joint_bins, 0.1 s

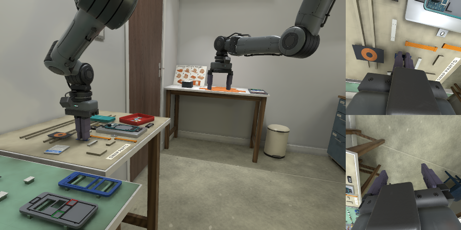R joints 8 -4 -12 89 -14 -98 27, 462 -120 165, 0 0 -100, 0 -100 0, 94. L joints -20 23 24 79 -56 -55 2, 237 492 18, 0 0 -100, -50 -87 0, 9. Torso joints 648. Base. Camera -489 376 268, 94 -26 -24, -25 -97 4

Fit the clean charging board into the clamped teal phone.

128 128 128 128 128 128 128 255 129 119 137 138 120 116 148 0 128 128 128 128
